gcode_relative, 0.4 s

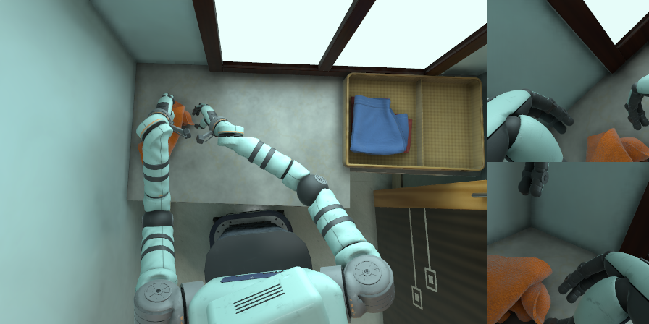R 576 151 805, 0 57 -82, 100 0 0, 30, tips 13 18 104, 18 60 105, 3 60 105. L 581 215 908, 0 0 -100, -100 5 0, 51, tips 12 -8 104, 17 -71 105, 4 -71 106. Base. Camera 279 29 1989, 11 -2 -99, -11 -99 0

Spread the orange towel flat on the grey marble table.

T1 G91 G1 X0.0 Y7.1 Z-10.9 A0.0 B0.0 C0.0 S29.8
T2 G91 G1 X0.0 Y0.0 Z0.0 A0.0 B0.0 C0.0 S50.5
